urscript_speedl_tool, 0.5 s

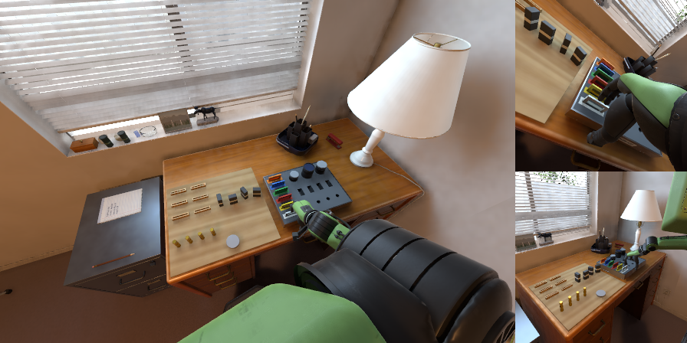R 163 708 309, 6 100 5, -24 -4 97, 67, tips 15 6 124, 24 88 126, 7 88 126, -10 40 66. Base. Head -28 52. Camera 812, 0 79 62, 100 0 0

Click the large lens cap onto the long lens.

speedl(in_tool([0.060, -0.093, 0.046, 0.02, 0.12, -0.14]), a=5)
rq_move(77)
set_thumb([0.000, 0.000, 0.000])
set_index([0.000, 0.000, 0.000])
set_middle([0.000, 0.000, 0.000])
set_ring([0.000, 0.000, 0.000])
set_base([0.000, 0.000, 0.000])
set_head([0.00, 0.00])
